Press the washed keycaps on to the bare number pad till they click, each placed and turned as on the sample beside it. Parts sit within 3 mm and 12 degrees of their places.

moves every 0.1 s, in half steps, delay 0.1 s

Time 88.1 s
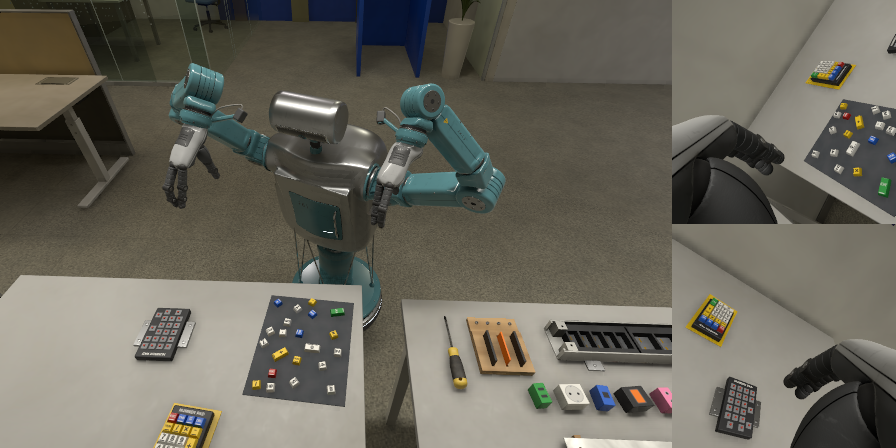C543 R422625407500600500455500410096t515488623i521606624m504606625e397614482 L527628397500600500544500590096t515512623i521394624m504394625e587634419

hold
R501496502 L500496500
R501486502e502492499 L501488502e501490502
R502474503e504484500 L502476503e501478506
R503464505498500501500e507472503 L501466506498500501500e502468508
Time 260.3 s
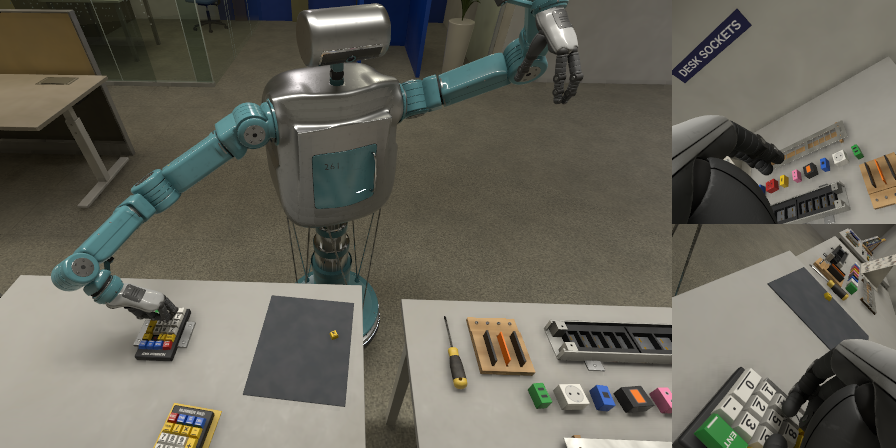C543 R390696367500600500600500497009t518530607i518564608m506544574e381647432 L605576431500600500465500594096t515512623i521394624m504394625e623583491

R567492494500492500500
R582494492500490500500
R596496493500488500500
R607498491500486500500
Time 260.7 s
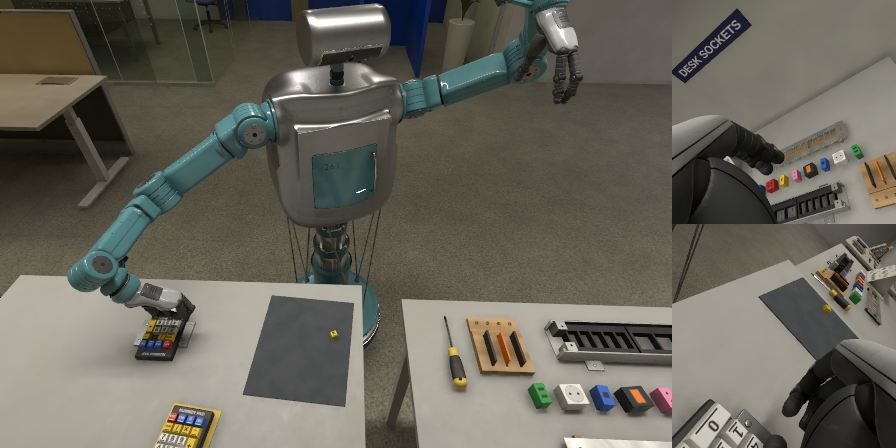C543 R404694366499600500600501502011t518529607i517565608m506544574e383649432 L605576431500600500465500594096t515512623i521394624m504394625e623583491

R616502490501486497500
R623502491501486497500
R628504490499484498500
R630506491500482500500
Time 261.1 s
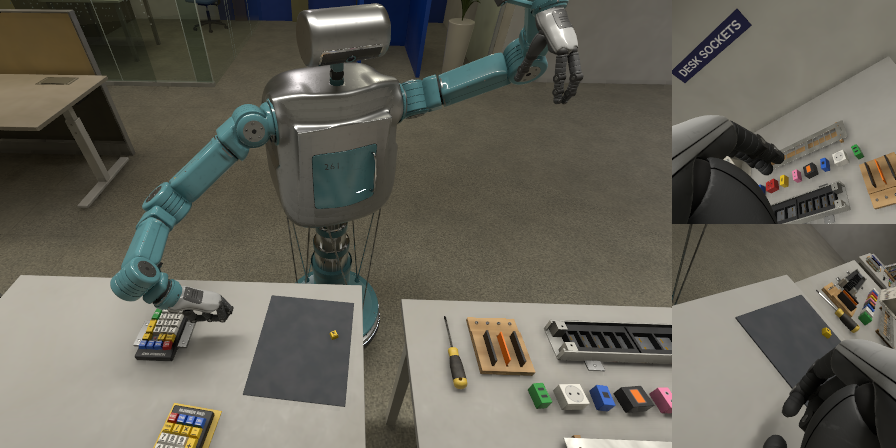C543 R428694364499600500599501512011t518529607i517565608m506544574e390654425 L605576431500600500465500594096t515512623i521394624m504394625e623583491

R632508490500484500500
R631508488499484498500
R628510490499484498500
R623514491501484497500
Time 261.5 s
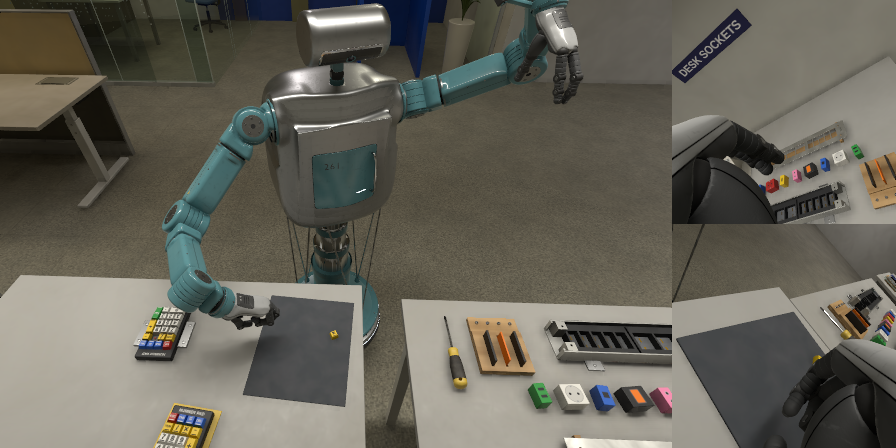C543 R456695362499600500597501525011t518529607i517565608m506544574e405660415 L605576431500600500465500594096t515512623i521394624m504394625e623583491

R617516492499486498500
R610514492500486500500
R599514493500488500500
R589516493499490498500
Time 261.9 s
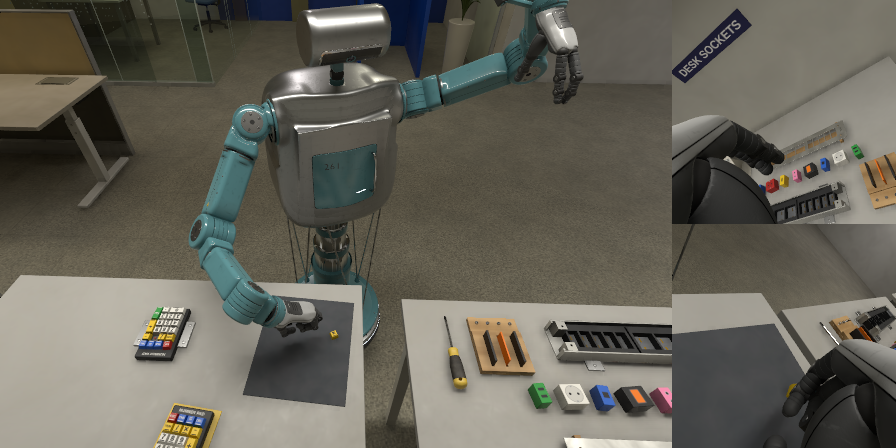C543 R481698360499600500593501536011t518529607i517565608m506544574e423662406 L605576431500600500465500594096t515512623i521394624m504394625e623583491

R574516495499492498500
R556514496500492500500
R531510497
R511504498
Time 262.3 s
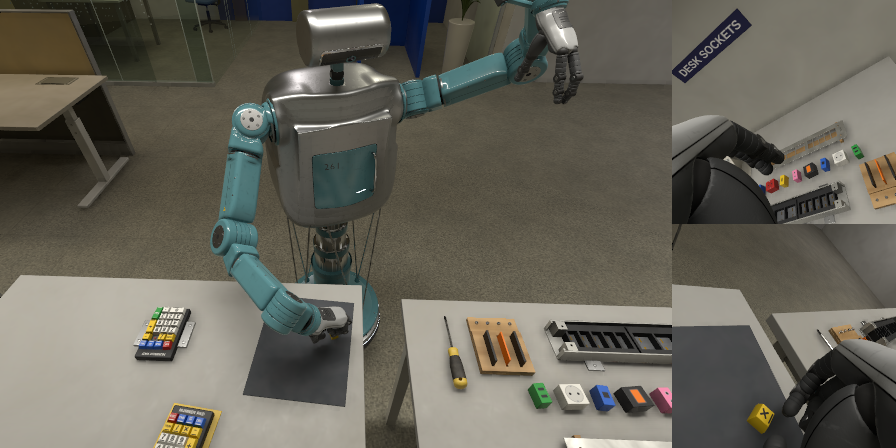C543 R497702359499600501591501542011t518529607i517565608m506544574e437661402 L605576431500600500465500594096t515512623i521394624m504394625e623583491

hold
hold
hold
hold
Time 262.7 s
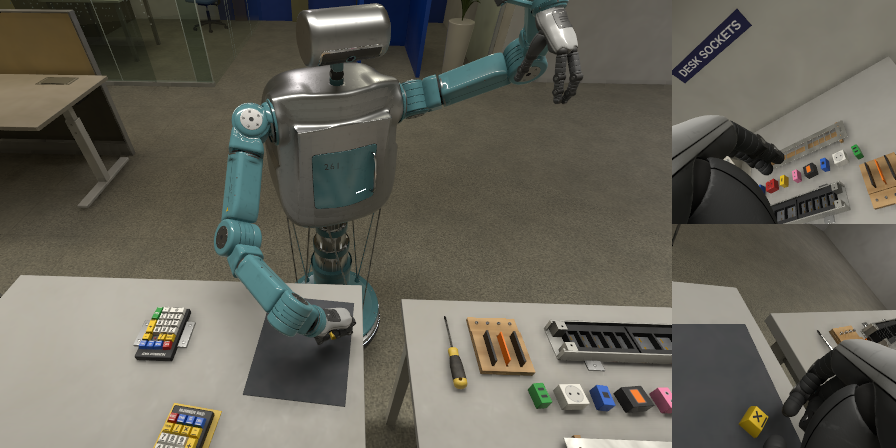C543 R499702359499600500591501542011t518529607i517565608m506544574e438661402 L605576431500600500465500594096t515512623i521394624m504394625e623583491

R499504514
R501508528500502500500
R502514522
R501518509
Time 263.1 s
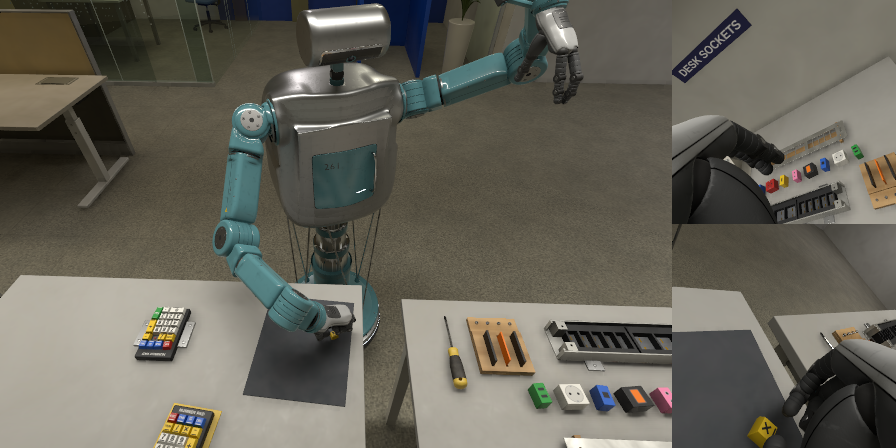C543 R499704362499600500591501542011t518529607i517565608m506544574e436664404 L604576431500600500465500594096t515512623i521394624m504394625e623583491

R501518502
R502514499t500503500i501497500
Rt500505500i501495500
R500502500i501495500
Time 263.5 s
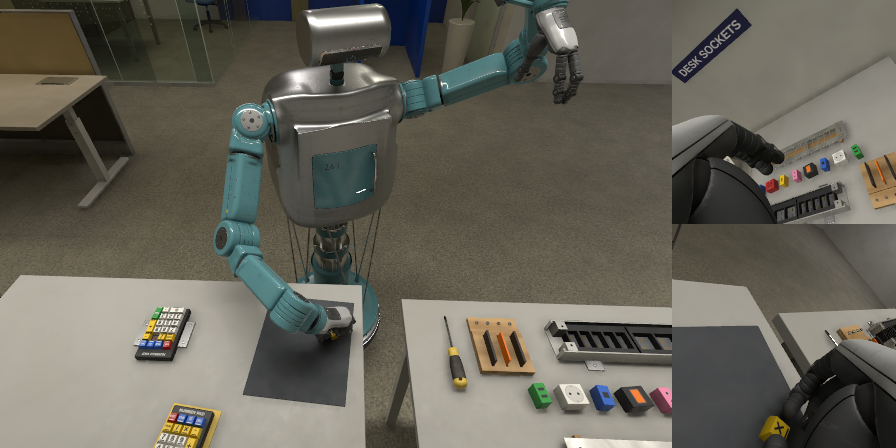C543 R499707363499600500591501542007t518531607i518563608m506544574e437664405 L605576431500600500465500594096t515512623i521394624m504394625e623583491

Ri500495500
Ri500495500
Rt500498499i500498499
Rt500501498i501497498m500500498
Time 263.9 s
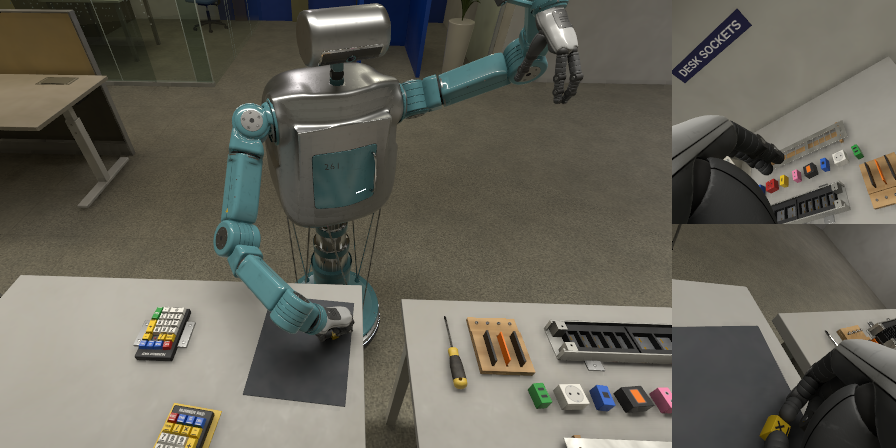C543 R499707363499600500591501542004t518532607i518559609m506544574e437664405 L605576431500600500465500594096t515512623i521394624m504394625e623583491

Rt500502498m500500497
R500498500t500504498i500497498m500500497
R500486500i500496498m500500497
R497472499499502498500m500500497
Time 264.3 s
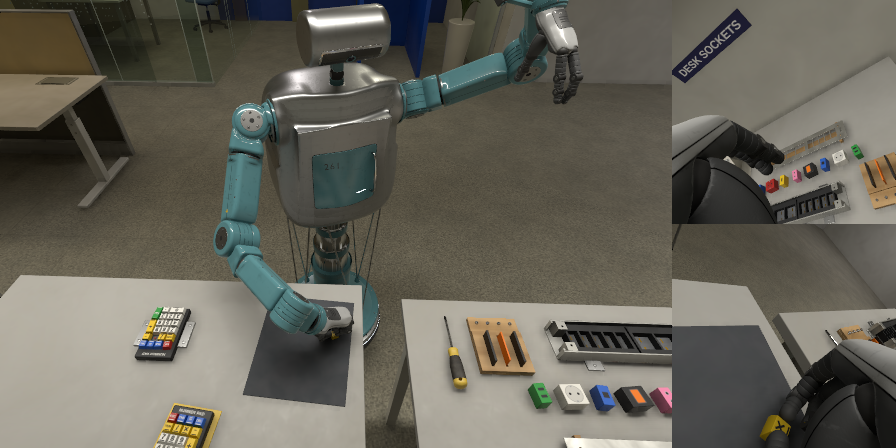C543 R499706363499600500591501542004t518532606i518559608m506544571e437664405 L605576431500600500465500594096t515512623i521394624m504394625e623583491

R483466499499516498500t500503499m500500497
R467468499500532500500
R450476498500546500500m500500497
R441484499500554500500
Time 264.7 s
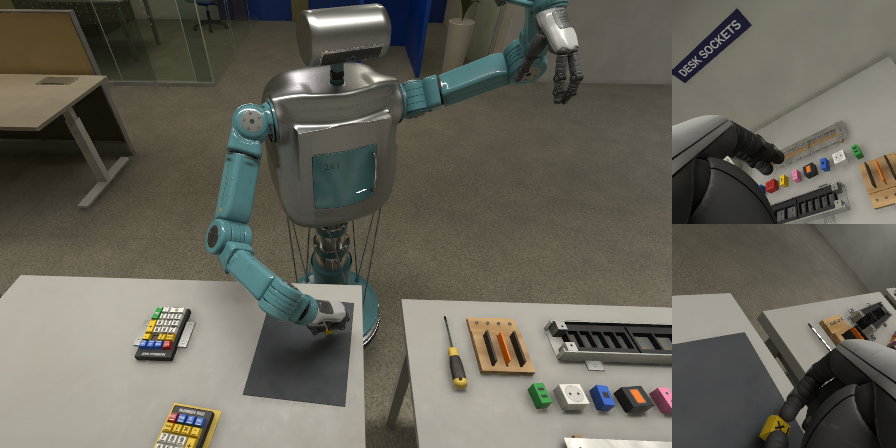C543 R494699362500600500596500527004t518532607i518559608m506544567e431665406 L605576431500600500465500594096t515512623i521394624m504394625e623583491

R433488498500562500500
R428490497500570500500t500503498m500501498
R421490497500576500500
R414490496500580500500e435512566
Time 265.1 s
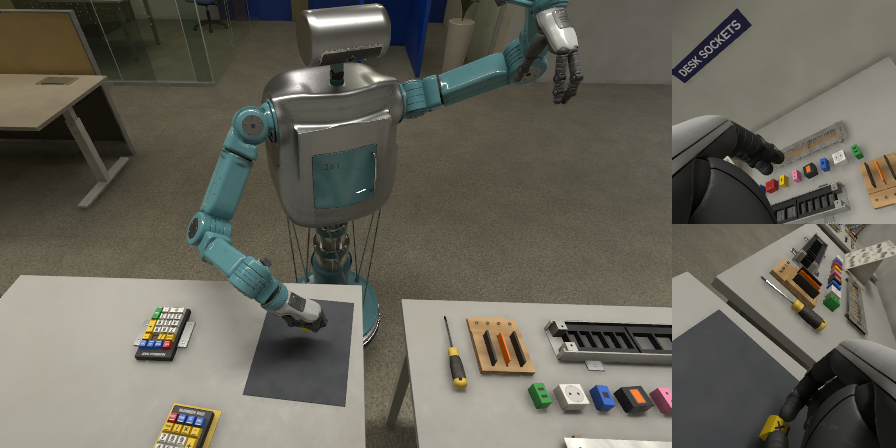C543 R480697362499600500598500479004t518532607i518559608m506544565e415668416 L605576431499600500465500594096t515512623i521394624m504394625e623583491

R409492497500586500500e446514568
R406492496500590500500e456514566
R404492496500592500500e470514563
R401494495500596500500
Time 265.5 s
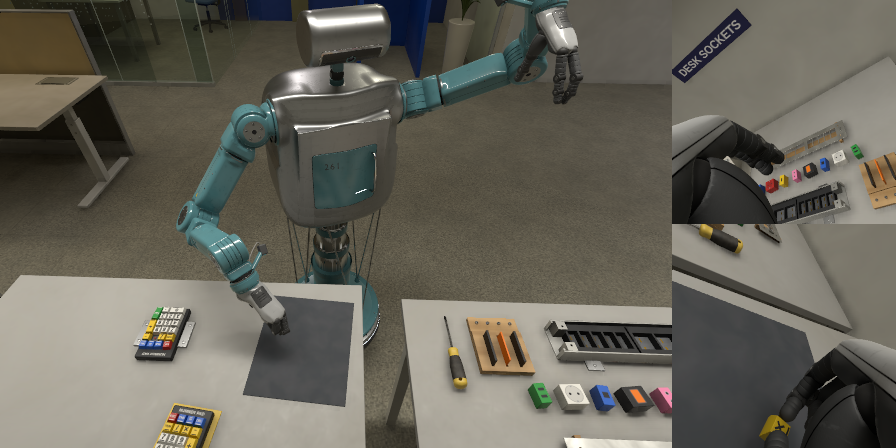C543 R457695361500600499559500419005t518532607i518559608m506545564e402672433 L605576431500600500465500594096t515512623i521394624m504394625e623583491

R399496496500598500500
R399498496501598502500
R399500496503596501500
R399500496500596500500
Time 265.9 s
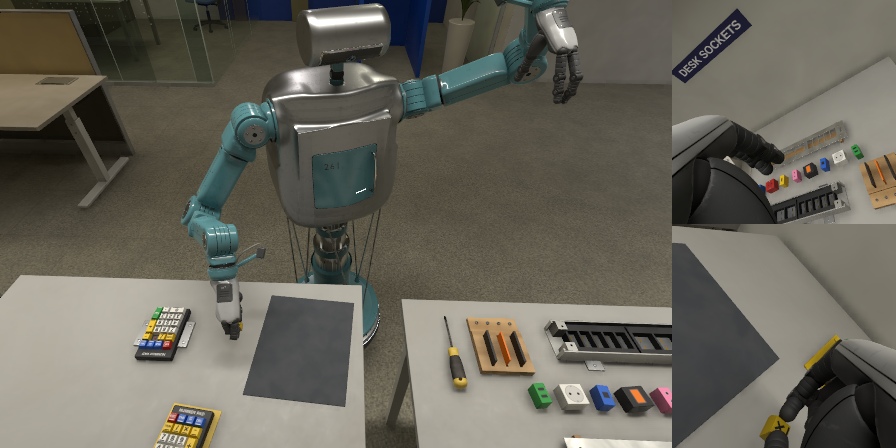C543 R436694360500600500492500400005t518532607i518559608m506545564e403676441 L605576431500600500465500594096t515512623i521394624m504394625e623583491

R402502497501596502500
R405502497501594502500
R409504497503588501500
R414506496503584501500
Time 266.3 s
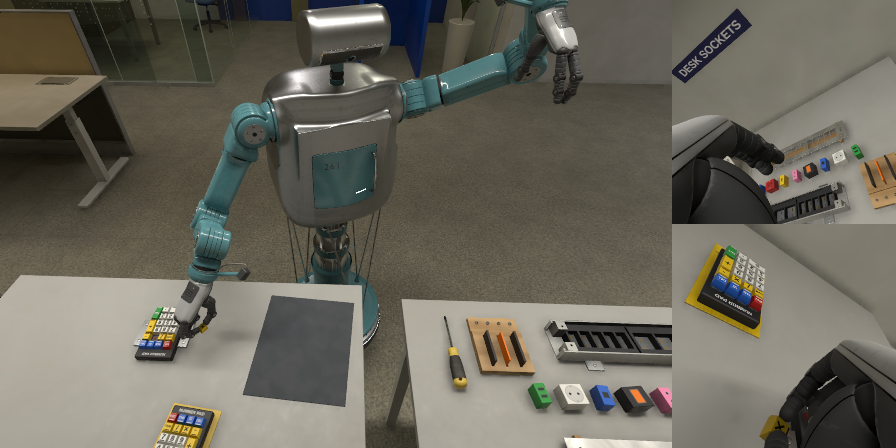C543 R415694359500600499431500428005t518532607i518559608m506545564e408678439 L605576431500600500465500594096t515512623i521394624m504394625e623583491

R421506497501580502500
R425508496501574502500
R434508496502566499500
R441508496502558499500
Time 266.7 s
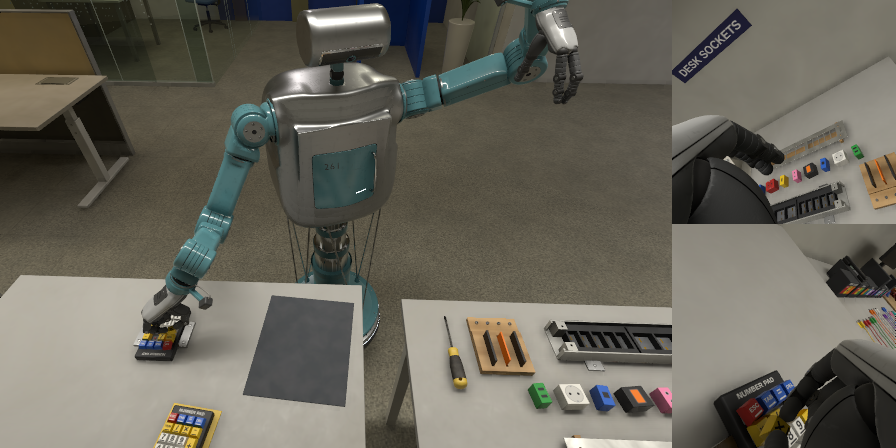C543 R398695359500600499403500474005t518532607i518559608m506545564e413677431 L605576431500600500465500594096t515512623i521394624m504394625e623583491

R450510498501550502500
R460510499501540502500
R477508500500524500500
hold
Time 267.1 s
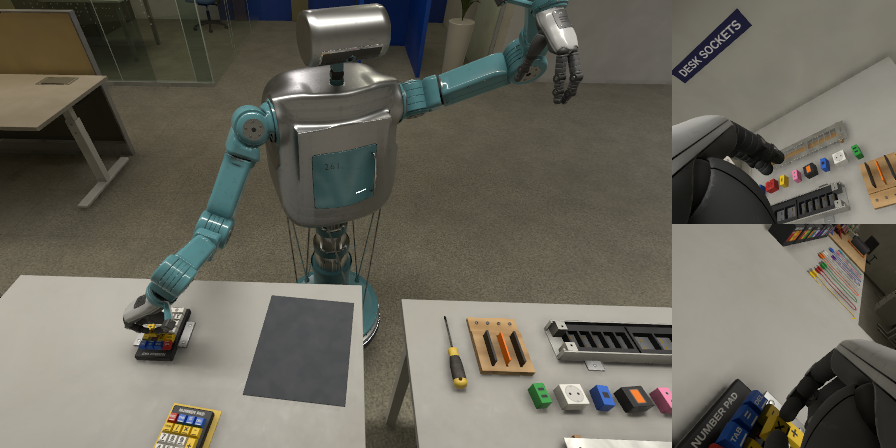C543 R390696358500600500400500502005t518532607i518559608m506545564e415676426 L605576431500600500465500594096t515512623i521394624m504394625e623583491

hold
hold
R501508497500500500500
R501516497500502500500
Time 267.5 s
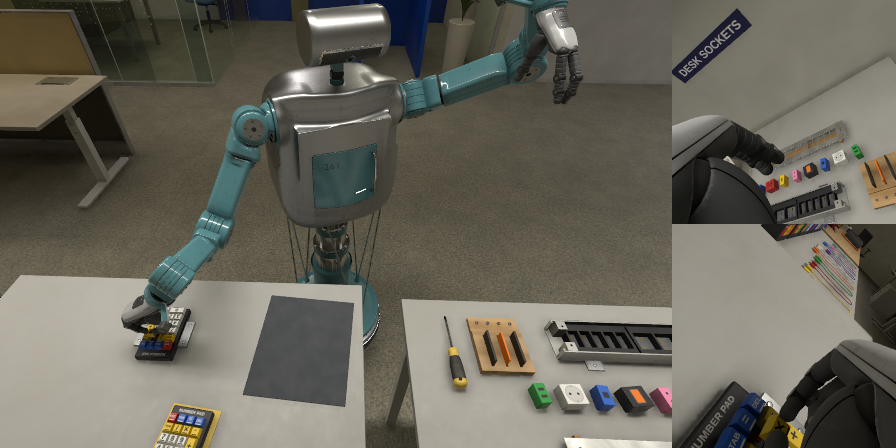C543 R389697358500600500400500504005t518532607i518559608m506545564e415675426 L605576431500600500465500594096t515512623i521394624m504394625e623583491

R502516499
R502514499
R500510500
R500506500
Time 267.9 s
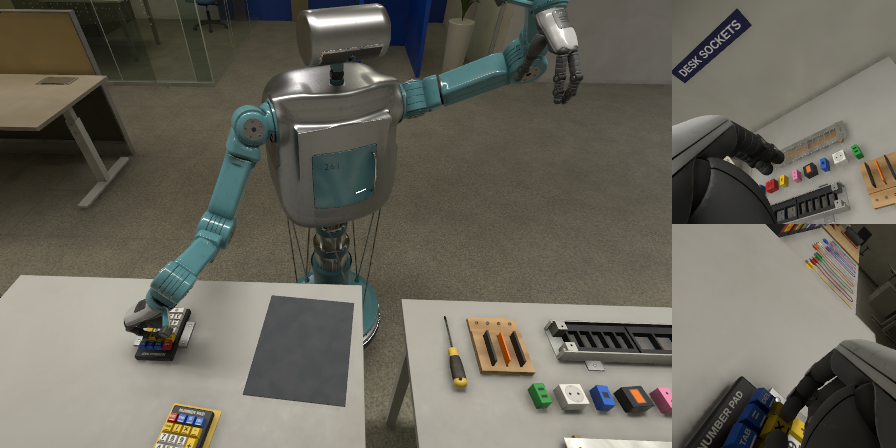C543 R389700358500600500400500505005t518532607i518559608m506545564e416676426 L605576431500600500465500594096t515512623i521394624m504394625e623583491

hold
hold
Rt500501500i500499500
Rt500499500i500501500
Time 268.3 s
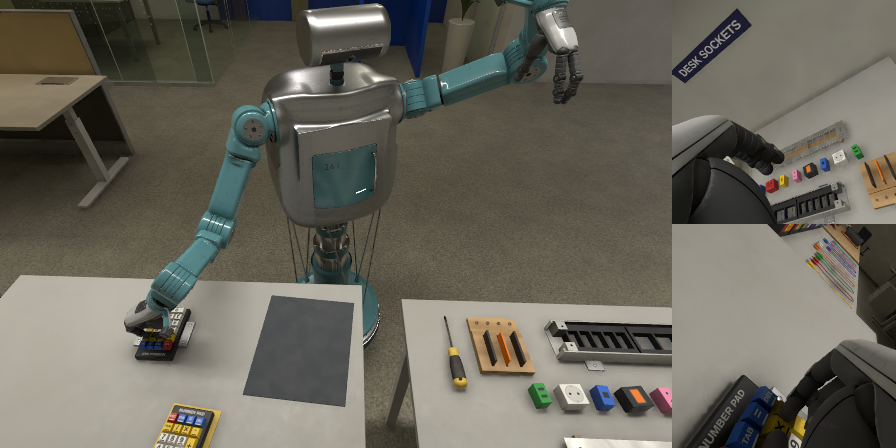C543 R389700358500600500400500505005t518532607i518559608m506545564e416676426 L605576431500600500465500594096t515512623i521394624m504394625e623583491

Rt500498500i500502500
Rt500497500i500504500m500500501
Ri500504500m500499505
Rm500499507
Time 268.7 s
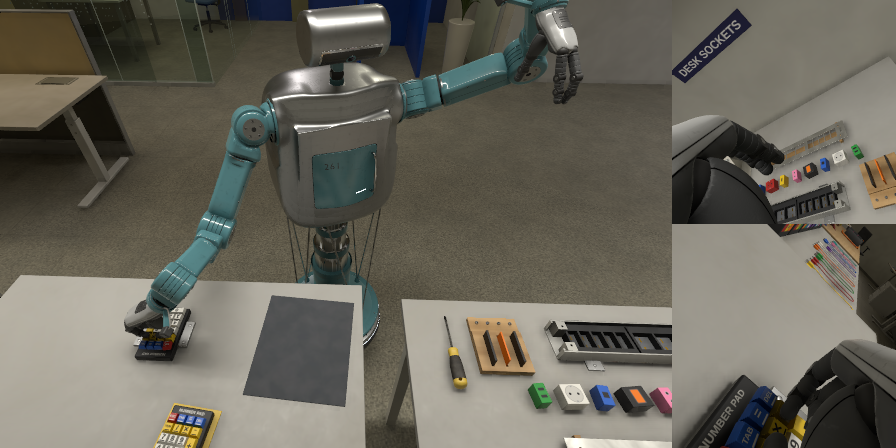C543 R389700358500600500400500505008t518530607i518562608m506545565e416676426 L605576431500600500465500594096t515512623i521394624m504394625e623583491

Rm500499507
R500498500m500500505
R500492500
R500484500m500500502
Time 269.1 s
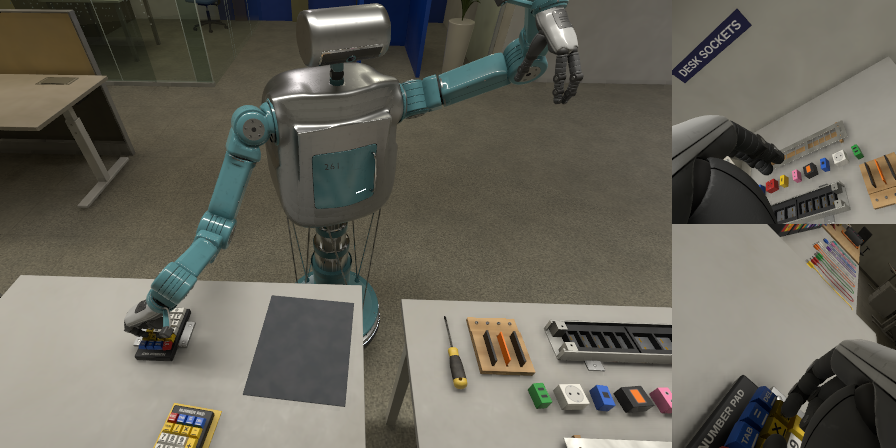C543 R389700358500600500400500505009t518529607i518564608m506544573e416676426 L605576431500600500465500594096t515512623i521394624m504394625e623583491

R500476500e505498492
R499472503500494500500e515504493
R503474520501478502500e504514521
R503478540501460502500
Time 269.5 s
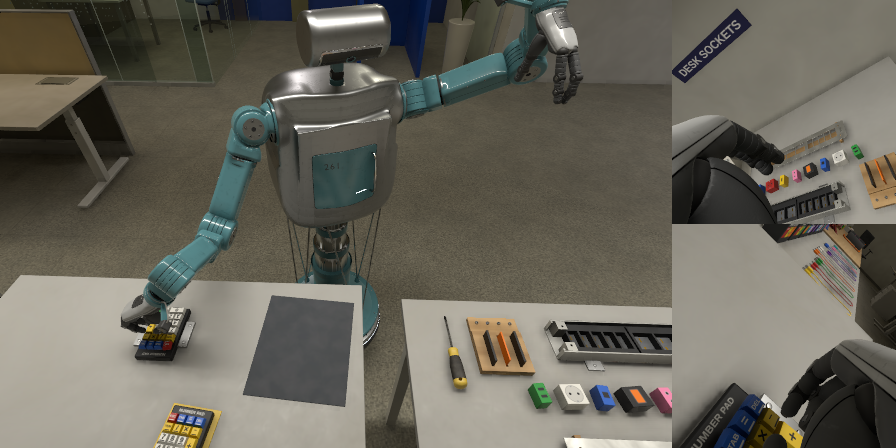C543 R389695359500600500400500501009t518529607i518564608m506543574e417676425 L605576430500600500465500594096t515512623i521394624m504394625e623583491

R505478558500444500500
R505476565500436500500
R506476560502438499500
R504480549502450499500
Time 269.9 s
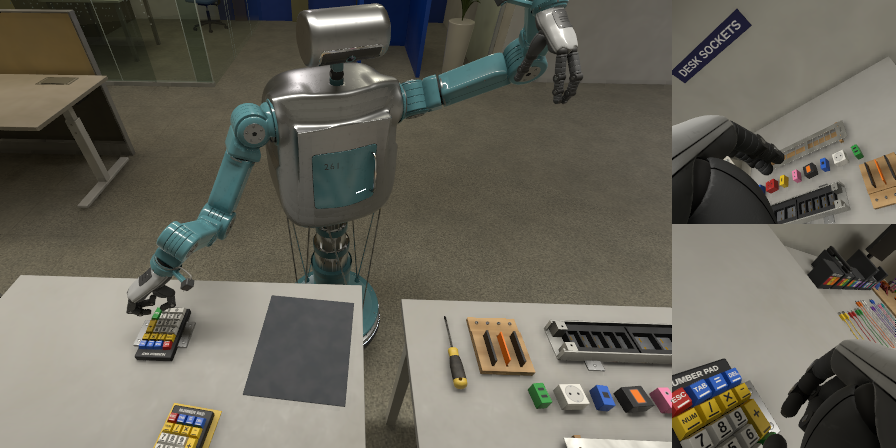C543 R390690371499600499408499461009t518529607i518564608m506543574e411680440 L604576431500600500465500594096t515512623i521394624m504394625e623583491

R503490528500472500500
R502498511500490500500
hold
R499500498
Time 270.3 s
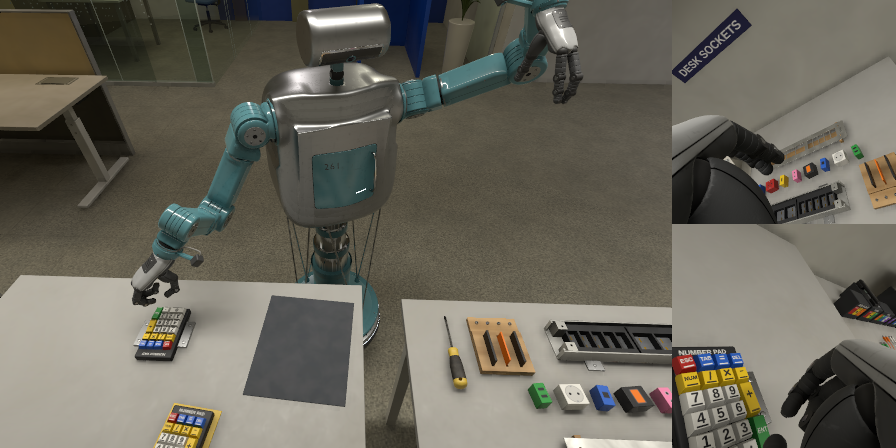C543 R391688376499600499417499444009t518529607i518564608m506543574e408681450 L605576431500600500465500594096t515512623i521394624m504394625e623583491

hold
hold
Rt503502501i499504502m500500501
Rt523513502i498519509m499499515
Rt541531495i501546508m497529545
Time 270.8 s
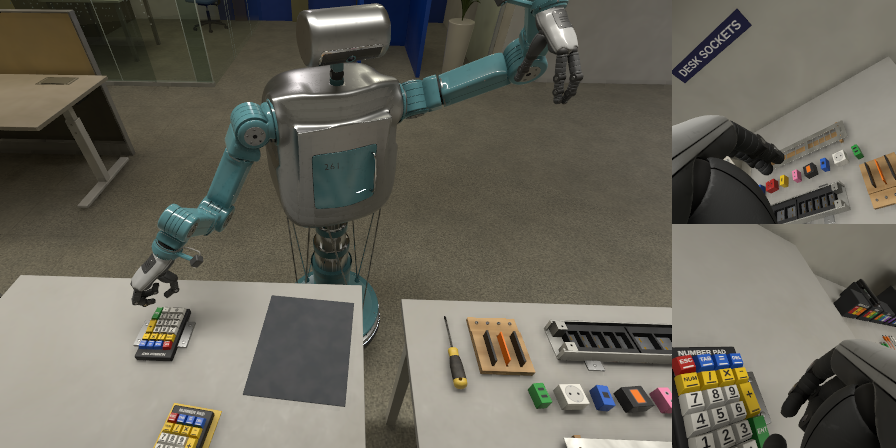C543 R391688376499600500417499445009t519530607i518565609m506543574e408681450 L605576431500600500465500594096t515512623i521394624m504394625e623583491

Rt542547482i503562494m497581543
Rt522554470i508556479m499601512
Rt497546470i509532480m501574485
Rt487529480i506511490
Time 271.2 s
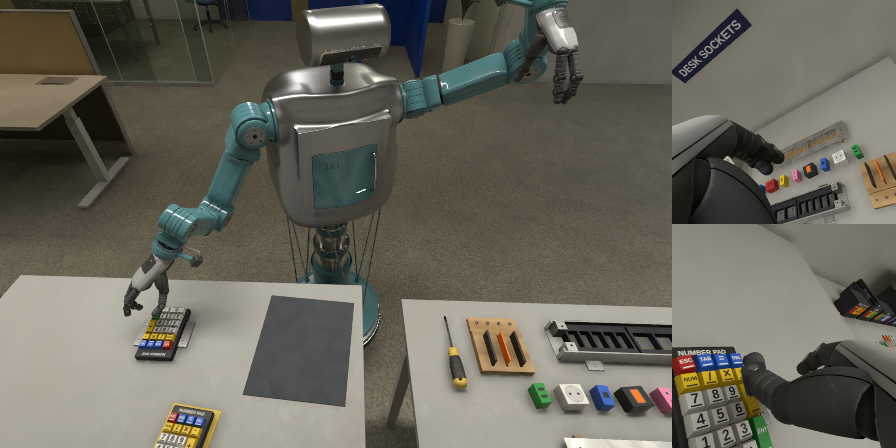C543 R391688376499600500417499445035t569584587i522636604m503632619e408681450 L605576431500600500465500594096t515512623i521394624m504394625e623583491

Rt491511493i502498502m500507494
Rt497495504i495479518m499479513
Rt495479512i491447529m499432515
Rt485465512i493419521m501405481
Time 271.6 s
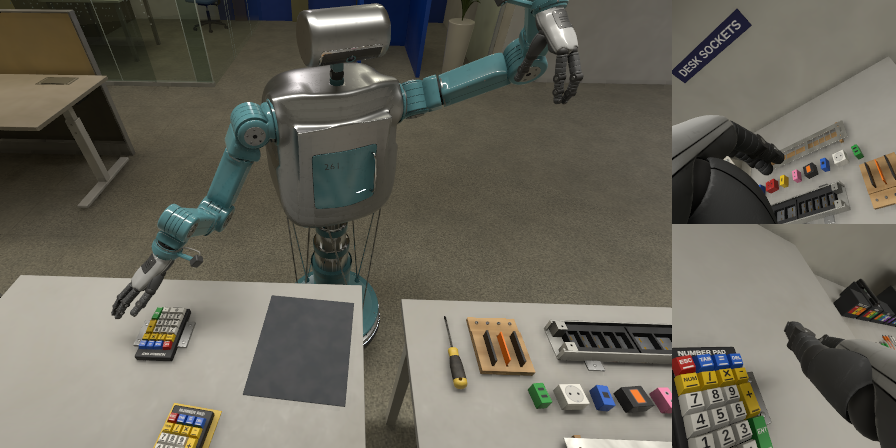C543 R391688376499600500417499445017t557599579i523629611m504633618e408681450 L605576431500600500465500594096t515512623i521394624m504394625e623583491

Rt473456503i497434508m503426454
Rt472463496i500459497m502468456
Rt481476494i501484496m501494479
Rt490489496i500492498m500499493
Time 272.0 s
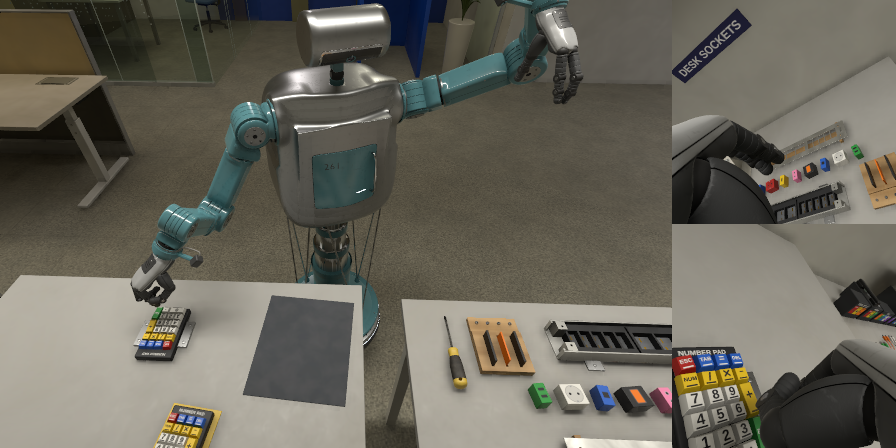C543 R391688376499600500417499445000t532556585i517555626m506545582e408681450 L605576431500600500465500594096t515512623i521394624m504394625e623583491

Rt497498497
R500508504495500508500t497498498
R502520511486500523500t498498499i500501500
R504528514483500527500i500499500e507510569
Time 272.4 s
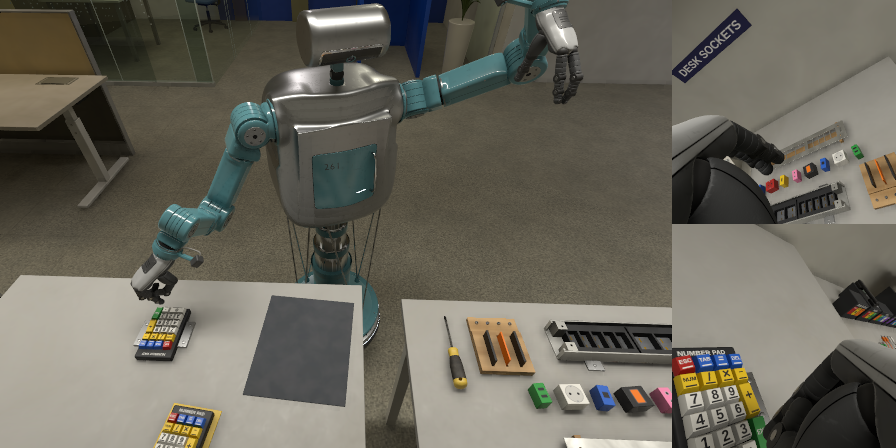C543 R391689376495600497417494445000t522545581i517547624m506544575e409682455 L605576430500600500465500594096t515512623i521394624m504394625e623583491

R502530515490500515500i500501500e504506553
R499528510i500499500
R498524504i500501500
R501520502
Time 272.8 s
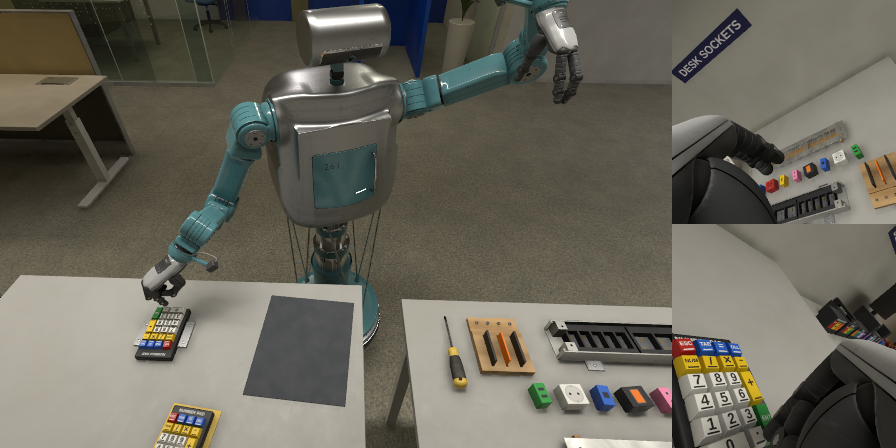C543 R391695379485599491418483446000t521544580i517548624m506544575e409683462 L605576431500600500465500594096t515512623i521394624m504394625e623583491

R502522503
R501524506i500502501
R502532508i500501500
R502536508503500498500i499502501
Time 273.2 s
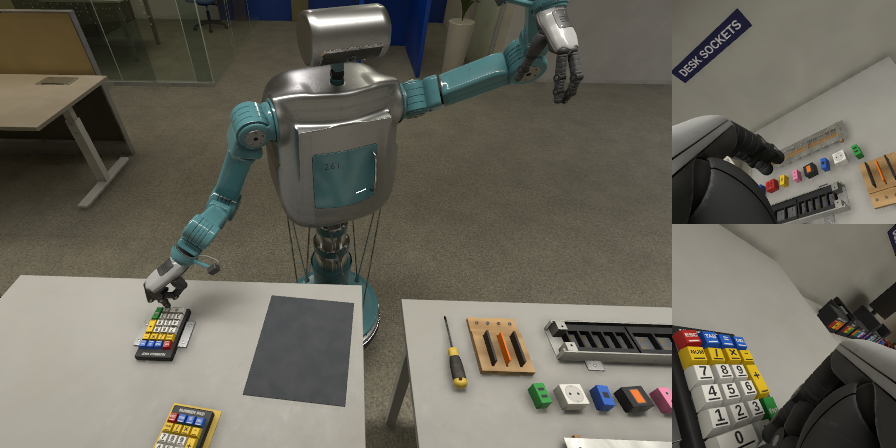C543 R391697379485598489418481446000t521543580i518546624m506544575e411683464 L605576431500600500465500594096t515512623i521394624m504394625e623583491

R501536506i499502501
Ri500501500
Ri499502501
hold
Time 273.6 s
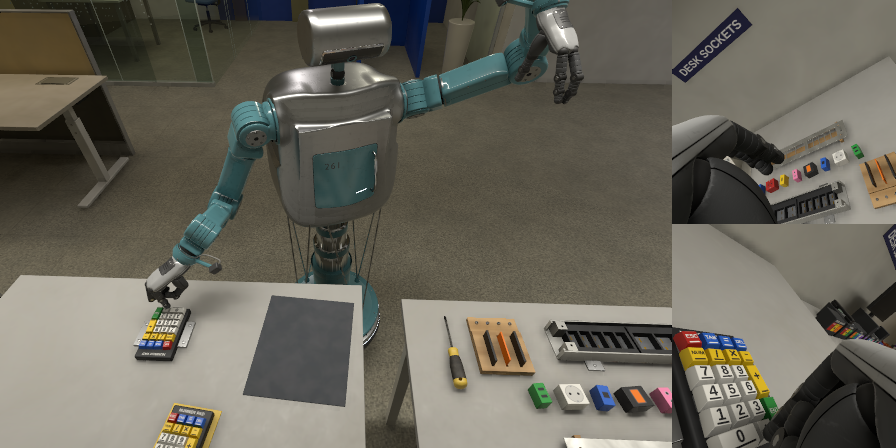C543 R391697379484598487418480446000t521544580i517548624m506544575e411684465 L605576431499600500465500594096t515512623i521394624m504394625e623583491

R498522504i499500500
R497496499i500499500
R494482487i500499500
R495480468i500501500
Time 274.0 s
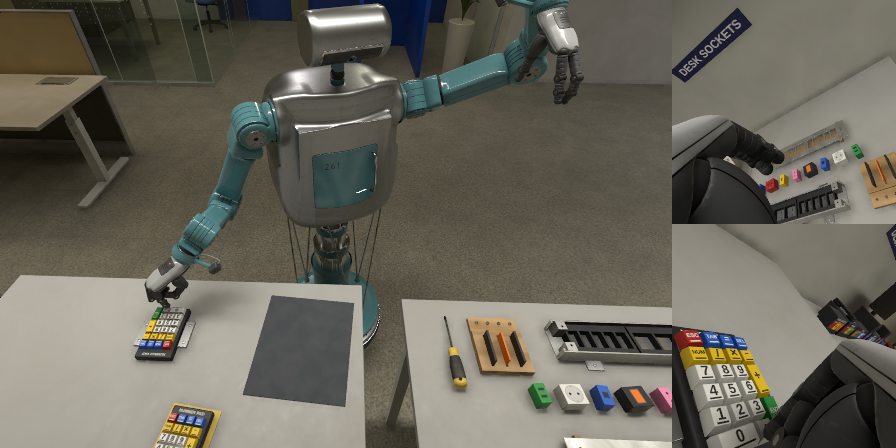C543 R391696379485598490418483446000t521544580i517548625m506544575e410684462 L605576430500600500465500594096t515512623i521394624m504394625e623583491

R498488459i500501500e489492455
R501500455
R499508463
R499512482i500499500
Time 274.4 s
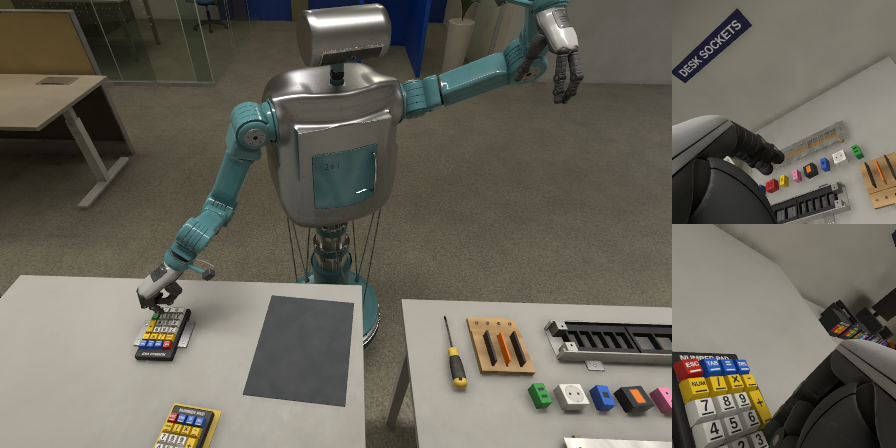C543 R391694371485599491418483446000t521544580i517548624m506544575e409682455 L605576431500600500465500594096t515512623i521394624m504394625e623583491

R502518499
R501524506
R501526506
R502534508
